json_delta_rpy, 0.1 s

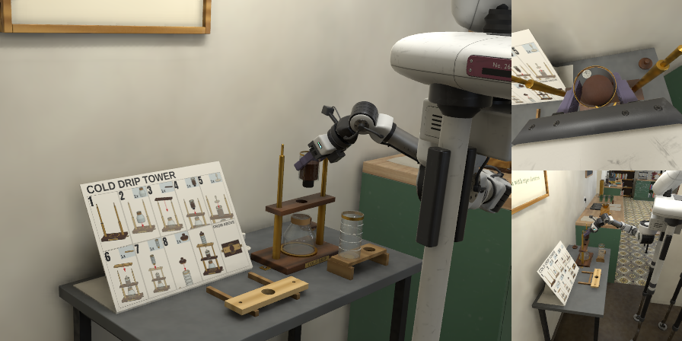R 748 -28 271, 71 20 -67, 28 -96 0, 56. Base. Camera -624 1026 679, 81 -53 -24, -53 -84 5

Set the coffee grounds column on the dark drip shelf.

{"arm": {"position": {"x": 1.7, "y": 1.4, "z": -7.1}, "rotation": {"roll": -0.1, "pitch": 0.0, "yaw": -0.9}, "grip": 0.42}}
